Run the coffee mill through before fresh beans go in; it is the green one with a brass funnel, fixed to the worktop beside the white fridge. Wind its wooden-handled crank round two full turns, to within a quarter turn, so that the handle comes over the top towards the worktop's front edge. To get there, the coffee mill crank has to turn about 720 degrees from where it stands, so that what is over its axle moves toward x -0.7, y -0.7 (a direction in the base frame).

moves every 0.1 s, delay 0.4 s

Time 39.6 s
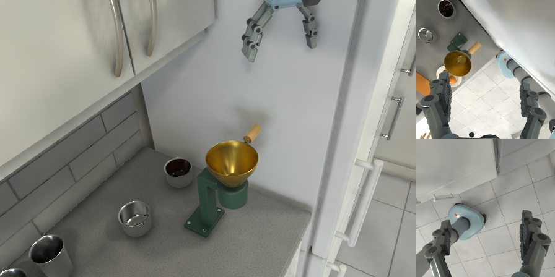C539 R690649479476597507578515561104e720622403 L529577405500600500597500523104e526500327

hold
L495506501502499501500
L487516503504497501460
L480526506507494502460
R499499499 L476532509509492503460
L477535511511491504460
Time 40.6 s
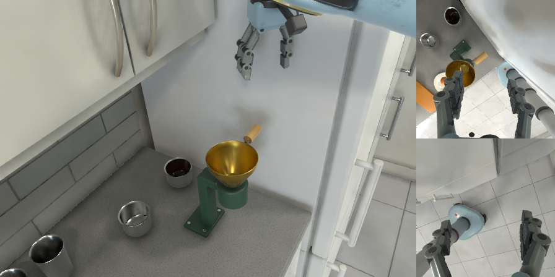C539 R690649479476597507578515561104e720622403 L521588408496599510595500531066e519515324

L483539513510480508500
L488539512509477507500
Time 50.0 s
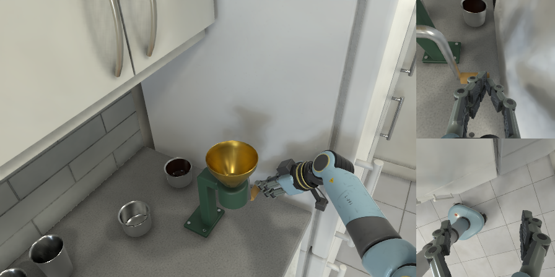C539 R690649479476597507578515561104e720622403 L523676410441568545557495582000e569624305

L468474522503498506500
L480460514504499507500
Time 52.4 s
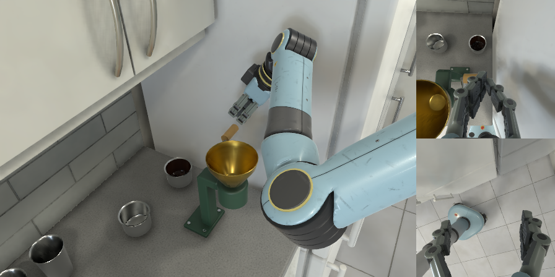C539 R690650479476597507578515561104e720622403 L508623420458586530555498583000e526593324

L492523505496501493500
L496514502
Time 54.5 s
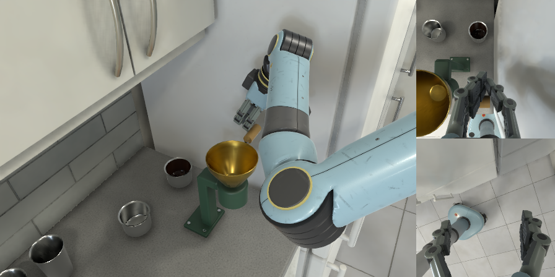C539 R690649479476597507578515561104e720622403 L513627416463589526555499583000e525592324

L494481499500499501540
L483474498498496503540
L472474497497493505540
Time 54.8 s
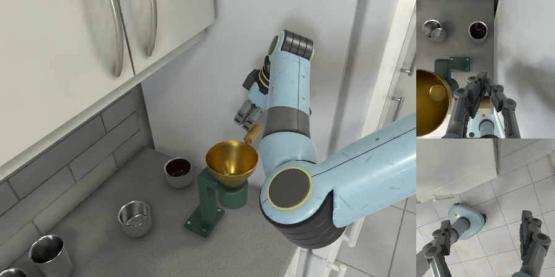C539 R690650479476597507578515561104e720622403 L513627416463589526555499583000e525592324

L466473497497492506540
L466474496497492506540
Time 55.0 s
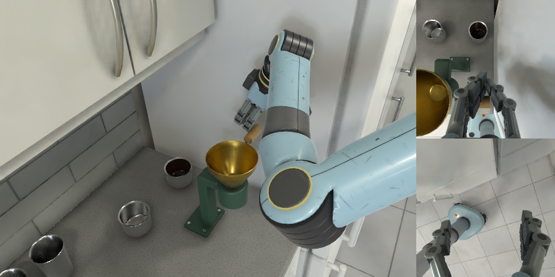C539 R690650479476597507578515561104e720622403 L512626416463589526555499584000e525591324

L470477495498493505540
L476481496498495504540
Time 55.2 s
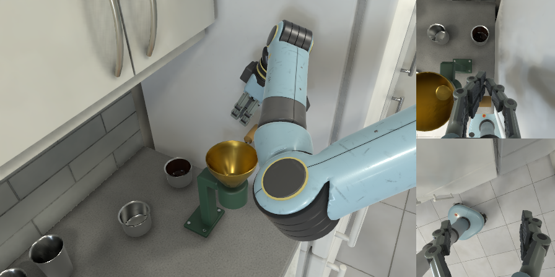C539 R690649479476597507578515561104e720622403 L510621416461589524553500585006e523588325

L486488497499497503540
L495495499500499501529
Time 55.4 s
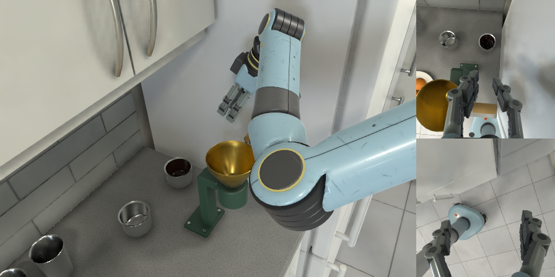C539 R690650479476597507578515561104e720622403 L503616415457588520548504587033e522586327

L500500500500500501500
L501500500
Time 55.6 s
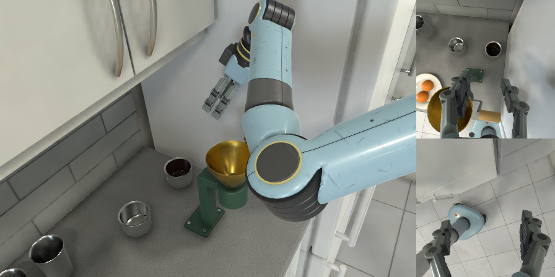C539 R690650479476597507578515561104e720622403 L496611415453587516544507590061e521584329

hold
hold
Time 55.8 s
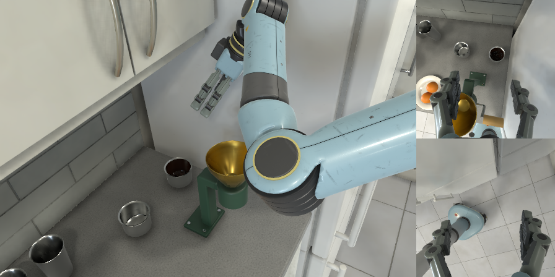C539 R690649479476597507578515561104e720622403 L493608414451586514541509591089e520583330

hold
hold
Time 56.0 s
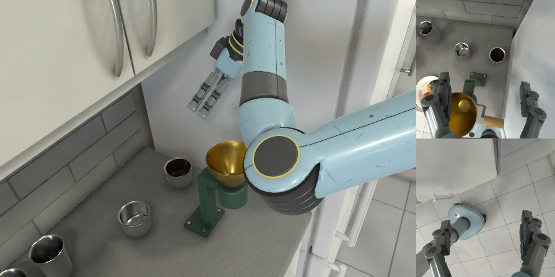C539 R690650479476597507578515561104e720622403 L493608414451586514541509591104e520583330

hold
hold
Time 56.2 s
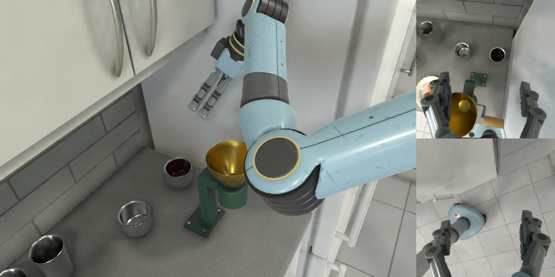C539 R690650479476597507578515561104e720622403 L493608414450586514541509591104e520584330

hold
hold
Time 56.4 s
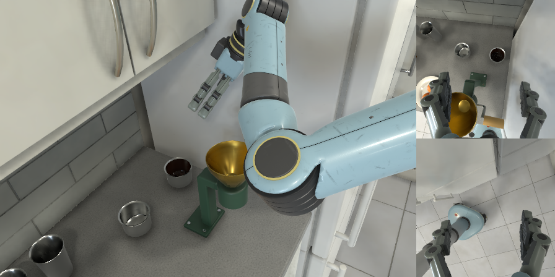C539 R690650479476597507578515561104e720622403 L493608414450586514541509591104e520584330

hold
hold
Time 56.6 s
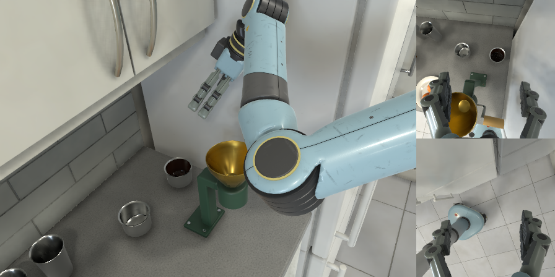C539 R690649479476597507578515561104e720622403 L493608414450586514541509591104e520584330

hold
hold
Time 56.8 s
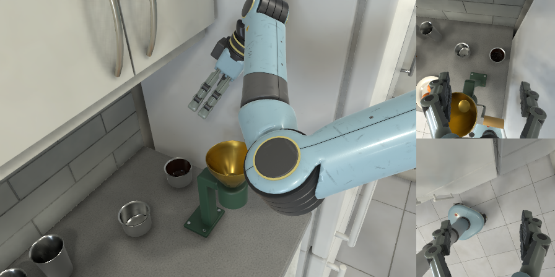C539 R690650479476597507578515561104e720622403 L493608414450586514541509591104e520584330

done
